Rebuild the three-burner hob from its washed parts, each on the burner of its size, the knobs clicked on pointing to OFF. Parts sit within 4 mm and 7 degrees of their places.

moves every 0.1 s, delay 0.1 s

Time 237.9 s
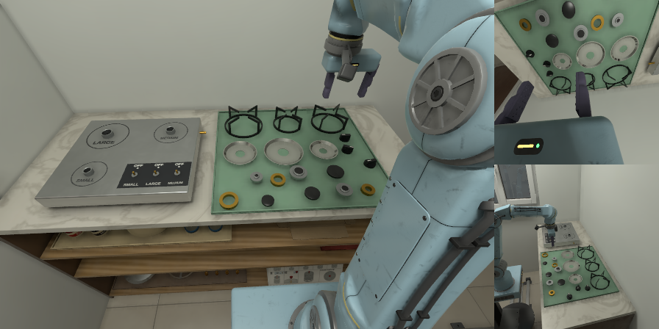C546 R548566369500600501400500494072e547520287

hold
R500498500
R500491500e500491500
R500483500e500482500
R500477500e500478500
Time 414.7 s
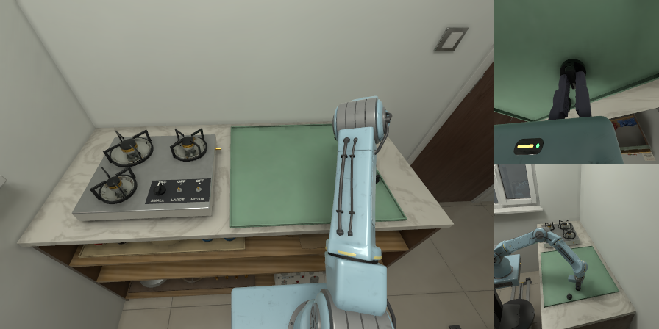C546 R611665410500600500537500593011e565575355

R489483497500498500500
R477481494499496500500
R463482491499491500500
R454484488500486500500
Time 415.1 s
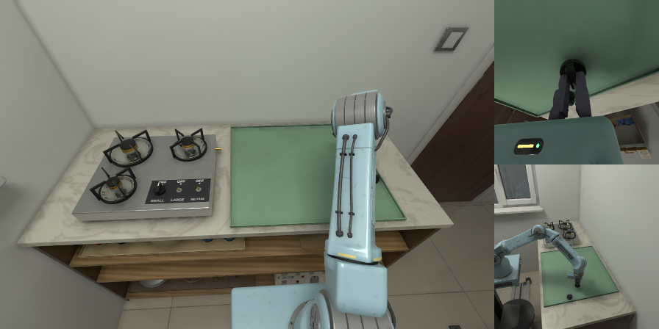C546 R606658409500600500534500594011e561569352

R449486487500484500500
R448487487500483501500
R449489487499482501500
R448489486499482500500
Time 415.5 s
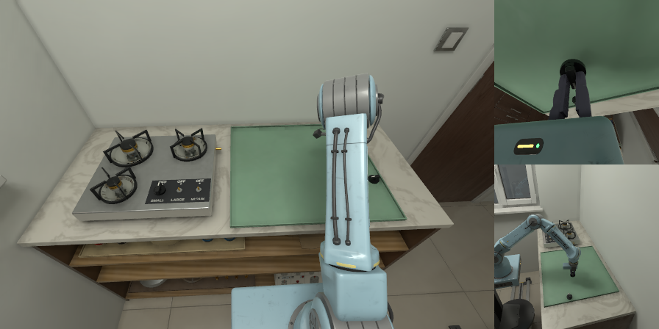C546 R585652403500600501512499599011e548557345

R447490486500481500500
R448491487500481500500
R448491487500481500500
R448492487500482500500
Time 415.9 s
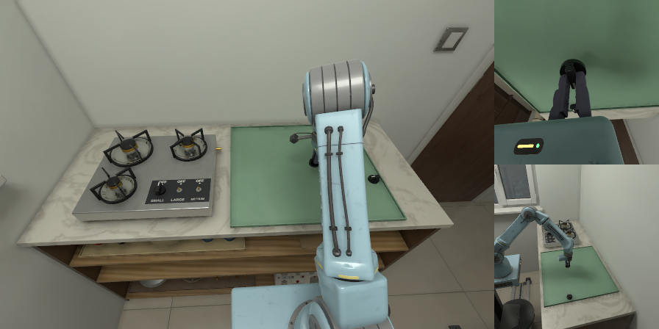C546 R562647397500600500483500599011e537548337

R449492486499482500500
R449492487499481500500
R448493487500481500500
R449493487500481500500
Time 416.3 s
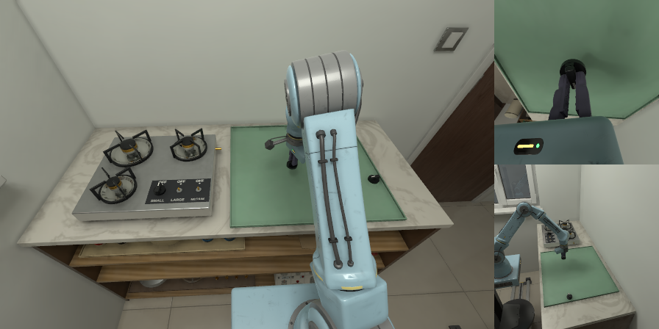C546 R539644391500600500456500590011e528542329

R449493487500481501500
R449493487500482501500
R449494487500482500500
R449494487500481500500
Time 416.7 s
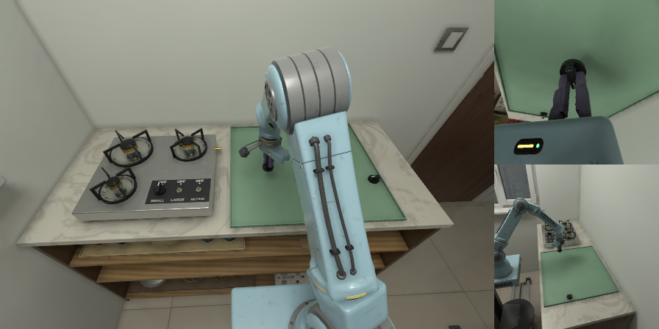C546 R516641385500600500432500573011e520539322

R449494487500481500500
R448494487500481500500
R448495487500481500500
R447495486499481500500
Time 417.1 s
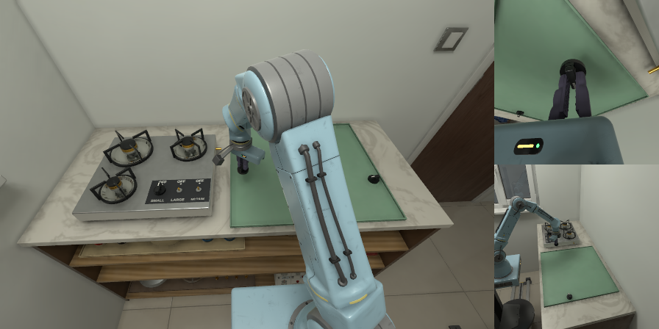C546 R490638379500600500412500548011e511539316

R447495487500482501500
R447496487500482501500
R448497486500482500500
R448497487500482500500
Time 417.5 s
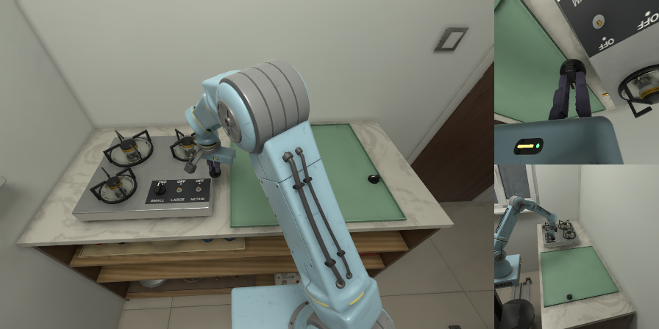C546 R470636373500600500403500525011e505541315

R449497488500483500500
R453499488500486500500
R463502490500491500500
R475503494500495501500
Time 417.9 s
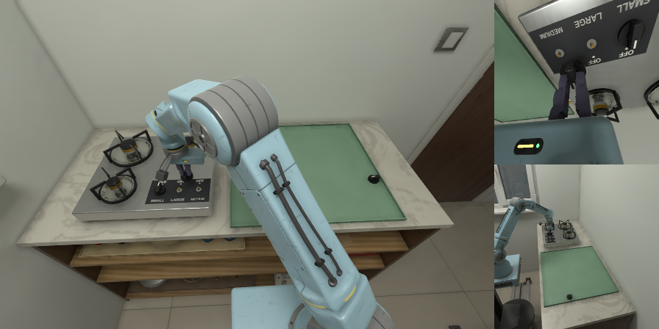C546 R448635368501600500400501500011e495546314

R489502498
R497500499
hold
hold
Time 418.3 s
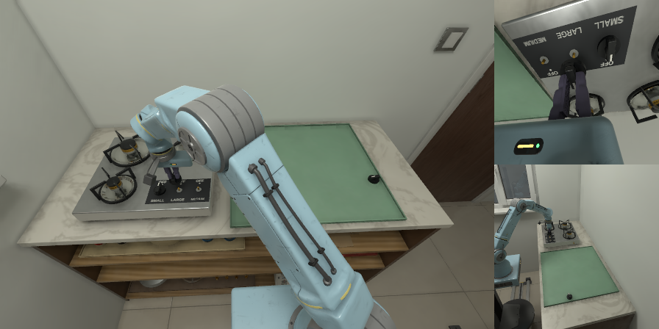C546 R441636366500600500400500495011e492548314

R500507500
R500515500
R500521500
R500522500
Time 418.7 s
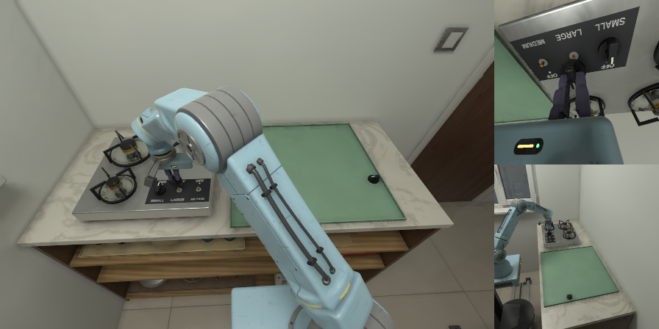C546 R441639366500600500400500496011e491549315

R500518500
R500513500
R501508500
R500508500
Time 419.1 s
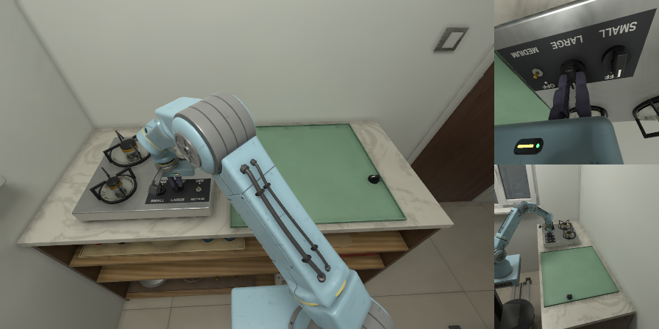C546 R441647366500600500400500496011e489552317

R500510500
R500511500
R500512500
R500516500
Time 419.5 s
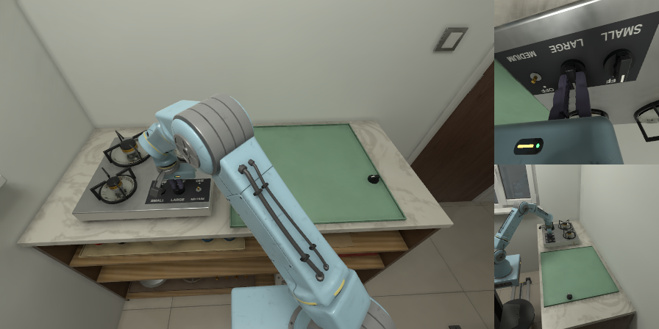C546 R441649366499600501400499496011e488553318

hold
R500515501
R500508501
R500501501
R500499500
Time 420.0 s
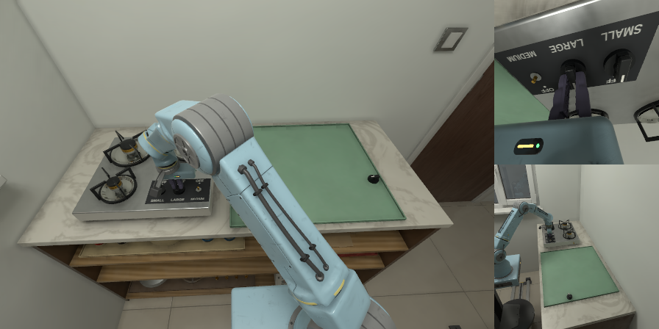C546 R441649366499600501400500496011e488553317

hold
hold
R500499501500500499512
hold
R500499500499500500500
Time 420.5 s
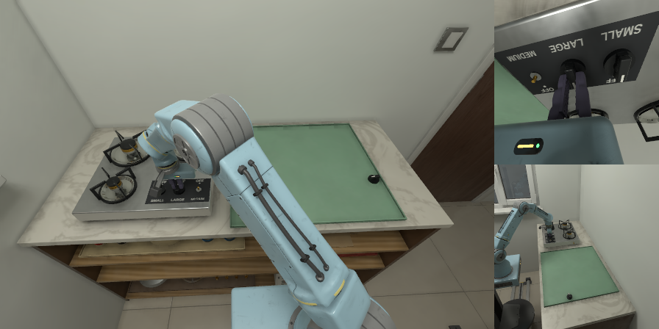C546 R441649366500600501400500496015e489553317

hold
R500497500
R499491500
R505487501
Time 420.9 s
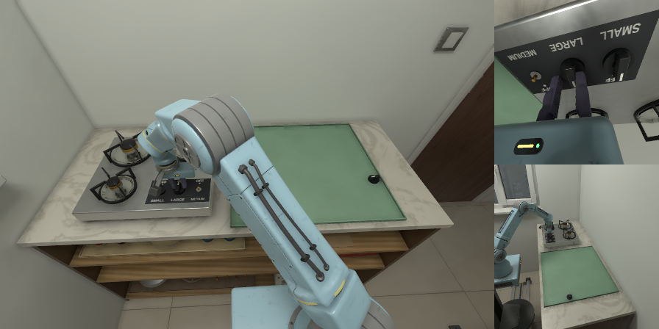C546 R441648366500600500400500496023e489553317

R518486502500498500500
R533488504500494500500
R545491505500490500500
R551495506500487500500
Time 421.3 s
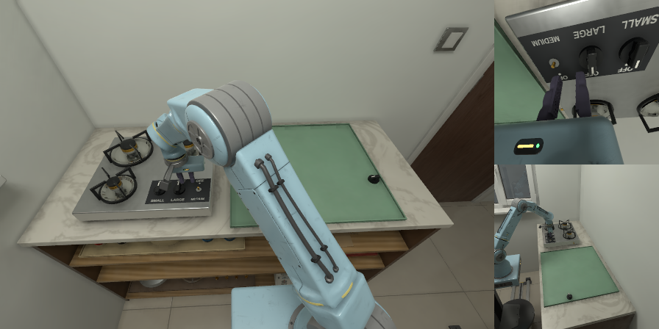C546 R451642367500600500401500489023e495548316

R553497506500486500500
R553499506500486500500
R553500506500485500500
R553500506499485500500
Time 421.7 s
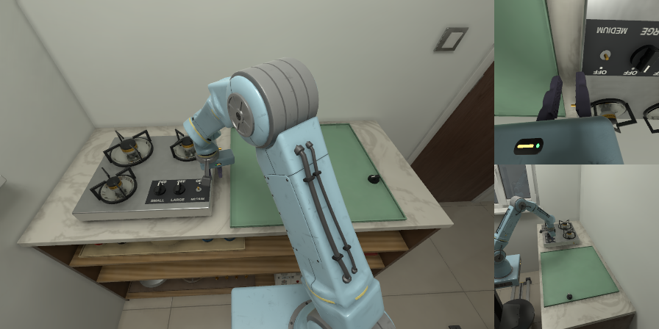C546 R474641370500600500405500469023e509540317

R553501506499485500500
R553502506500485500500
R553502506500485500500
R553502506500485500500
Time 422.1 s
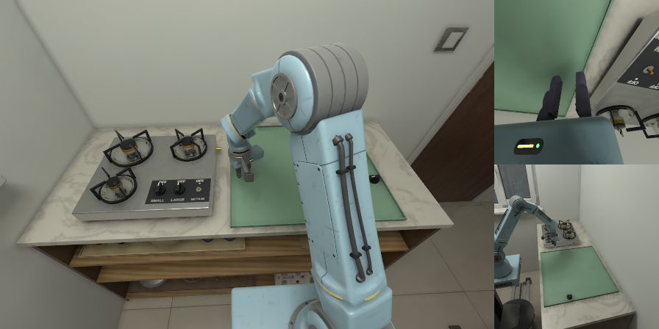C546 R498642373500600500415500448023e523536319

R554503507500484500500
R553503506500484500500
R552503506500485500500
R552503506500485500500
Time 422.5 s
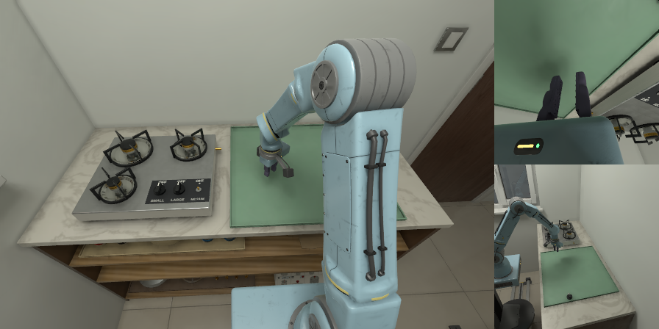C546 R522643375500600500430500429023e537534320

R553503506500484500500
R553504506500484500500
R552504507500485500500
R553504507500485500500
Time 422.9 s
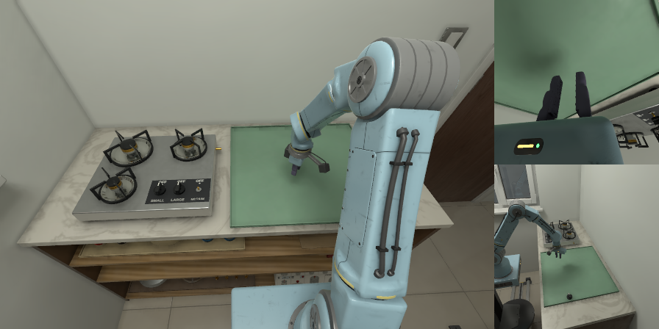C546 R545645378500600500449500414023e550535322

R553505506500484500500
R553505506500484500500
R553505507500485500500
R553505506500485500500
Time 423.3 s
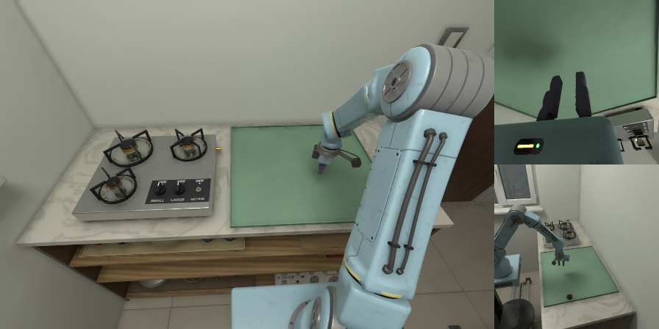C546 R568646381500600500471500404023e565538323

R553505506501485500500
R553506506501485500500
R553506506500485500500
R552506507500485500500
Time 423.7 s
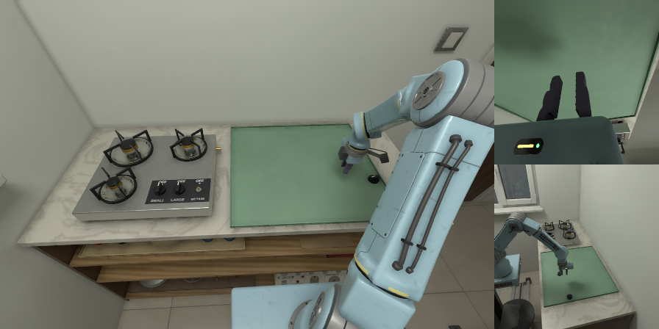C546 R592649384500600500493500400023e579543324

R552507507500486500500
R551508506500487500500
R549508506500488500500
R541508505500491500500
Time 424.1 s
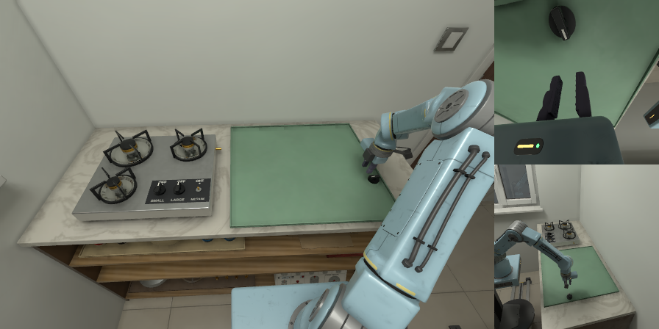C546 R615652387500600500514500401023e593552324

R530508503500494500500
R516506502
R506503501
hold
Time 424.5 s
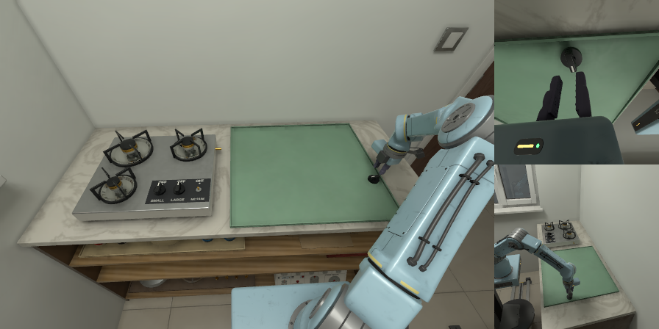C546 R626655388500600500521500402023e601559325

hold
R500505500501499500500
R500512501
R500517500500499500500
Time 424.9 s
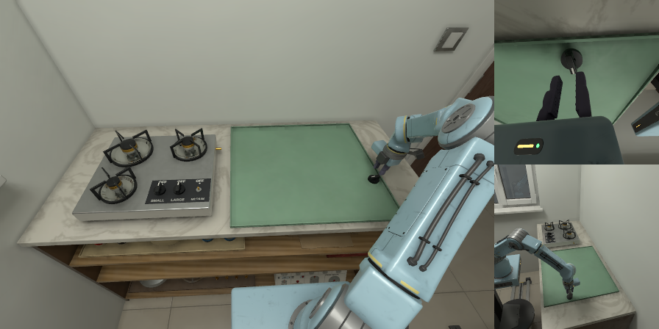C546 R626657388500600500522500402023e602559325

R500519500
R500516500500499500500
R500510500500500500477
R499505501500500500500
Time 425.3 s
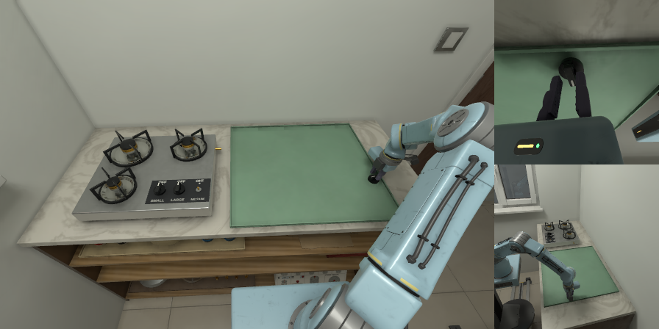C546 R626664388500600500523500403019e604564327

R499502502
R500501502
hold
hold
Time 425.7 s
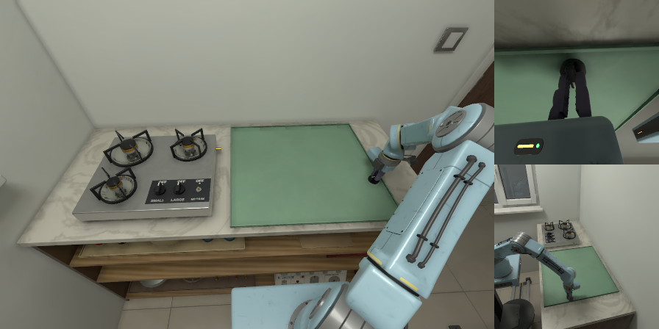C546 R626664389500600500523500403011e604564328

R500495501
R498489500
R489483499500502500500
R478482497500504500500
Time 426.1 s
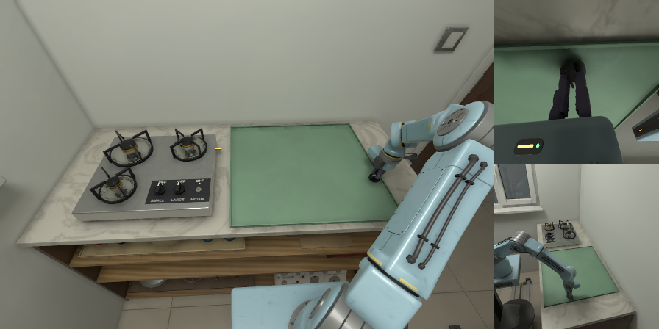C546 R625661388500600500523500403011e603563327

R464482495500507500500e474475498
R455483494500511500500e468474498
R450485494499514500500
R450488493499515500500
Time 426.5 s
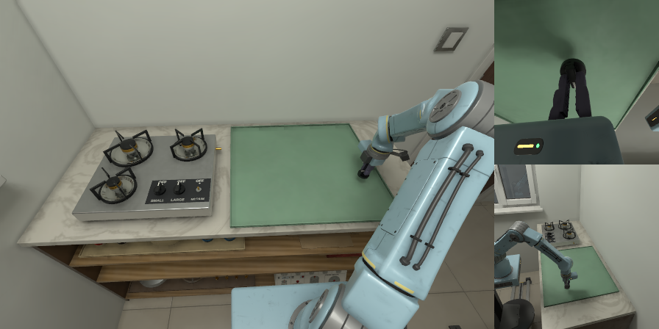C546 R609653386500600500510500400011e593552326

R449489493500516500500
R449489493500516500500
R449490494500516500500
R449491494500516500500
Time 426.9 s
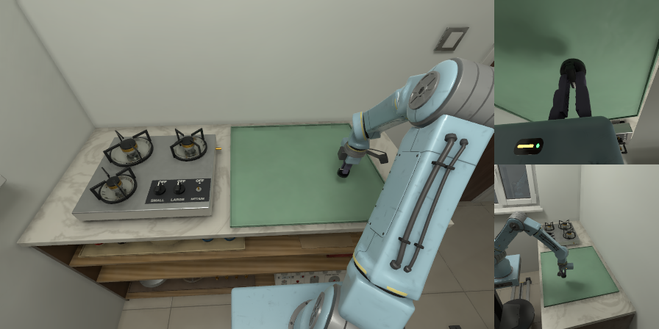C546 R583648383500600500482500402011e574542324

R449492493500517500500
R448492493499517500500
R448492494499517500500
R449492494500517500500
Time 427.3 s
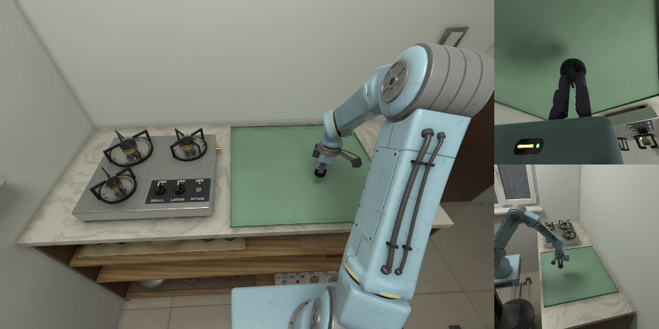C546 R563645380500600500461500408011e564537323

R449492493500517499500
R449493493500516499500
R448493494500516500500
R449494494500517500500
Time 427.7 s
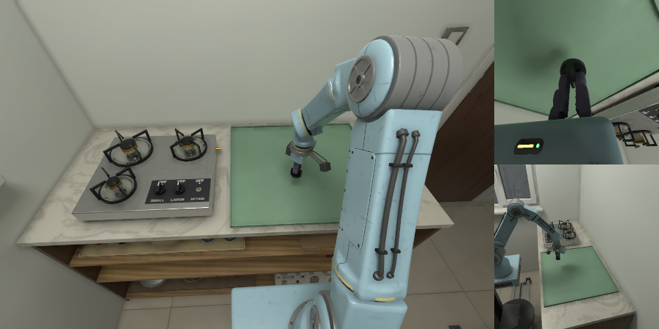C546 R540642377501600500439500421011e549534320

R449494494500517500500
R448494493500517500500
R449494493500517500500
R448494494500517500500
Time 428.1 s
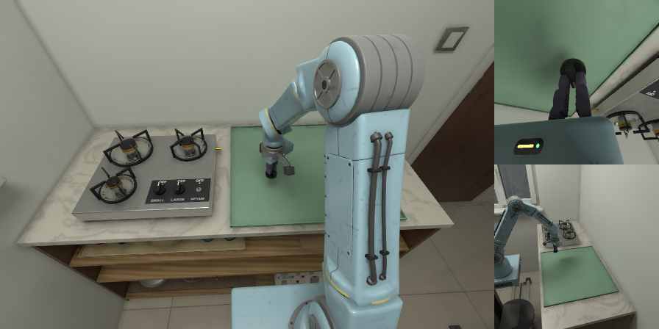C546 R517639374500600500420500439011e537533318

R448495494500517500500
R448495493500517500500
R448495493500516500500
R448496494500516500500
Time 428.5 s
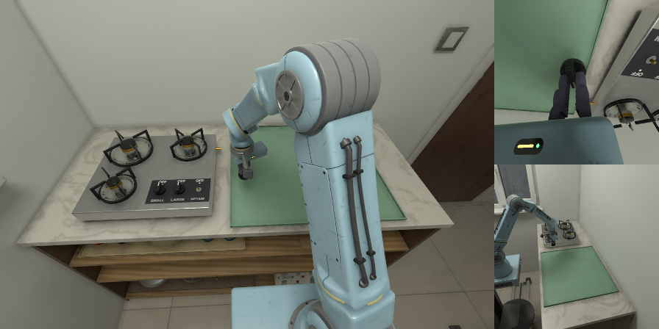C546 R494636371500600500407500462011e524534316

R449497494500516500500
R449497494500515500500
R451498494500514500500
R454499494500512500500
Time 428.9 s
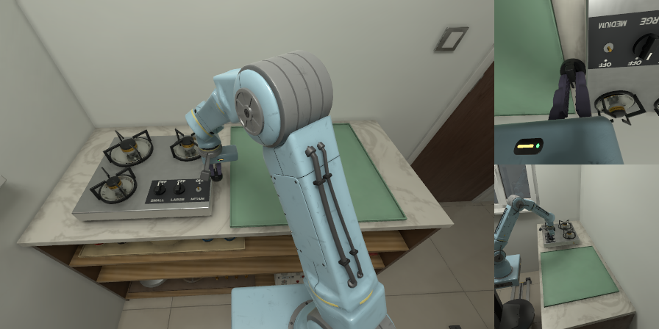C546 R471635369500600500401500485011e512537314

R465501495500508500500
R477502497500504501500
R489502499
R497501500
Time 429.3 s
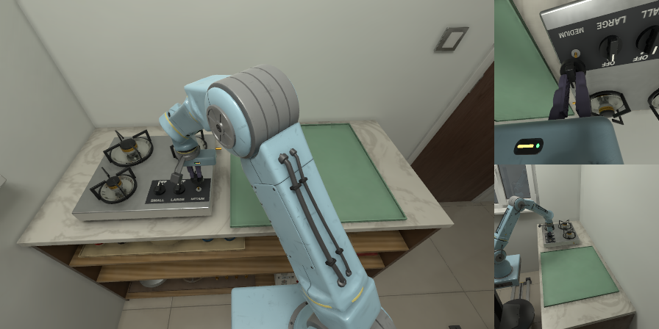C546 R458635367500600500400500495011e503541314

hold
hold
R500507500
R500514500501501499500
R500520500
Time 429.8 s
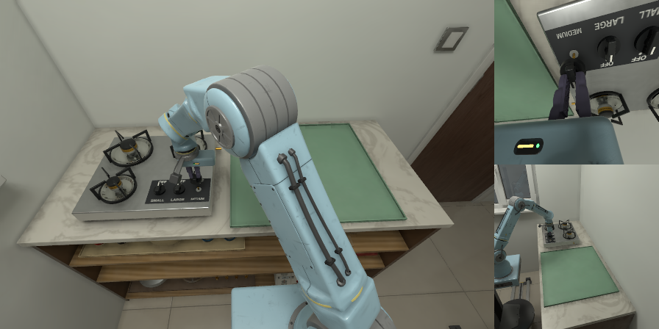C546 R458637367499600500400499495011e502542315

R500521500500500500500
R500517500
R500512500
R500509500
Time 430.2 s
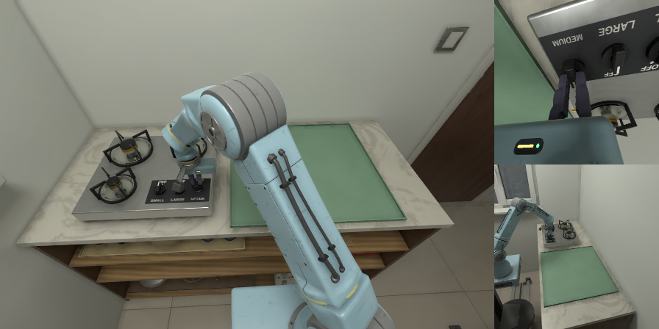C546 R458645367500600500400500496011e499545317

R500509500
R500509500
R500510500
R500513500
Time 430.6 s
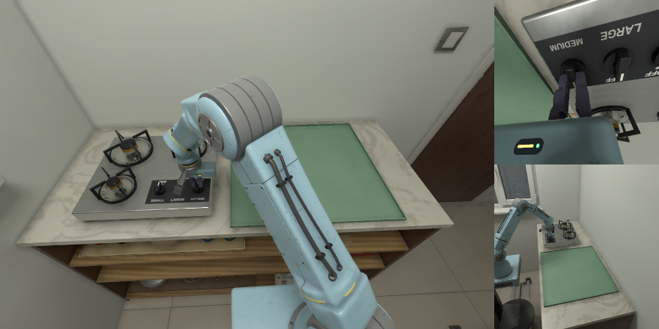C546 R457648367500600501400500496011e498547318

R500516500
R500517500
R500515500
R500507500
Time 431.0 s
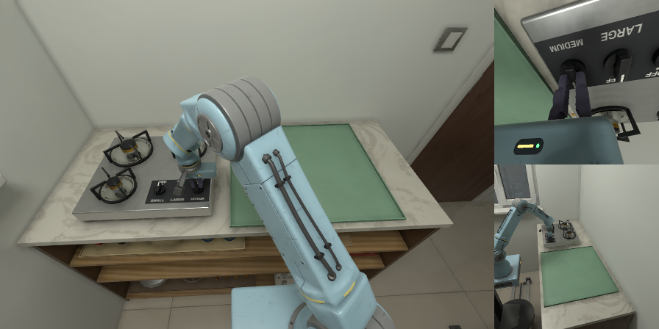C546 R457649367500600501400500496011e497547319

R500500500
R500498500
hold
hold
R500500500500500500500
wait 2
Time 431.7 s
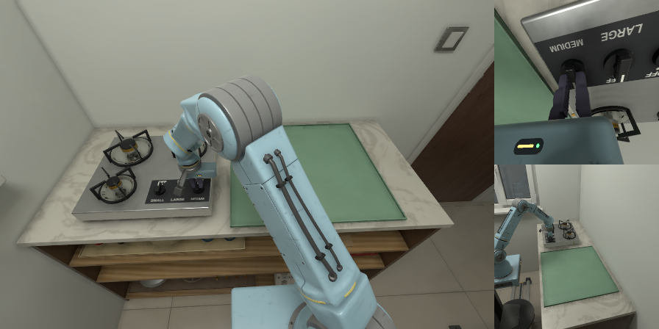C546 R458649367500600501400500496011e498546318

hold
R500500500500500500512
hold
hold
hold
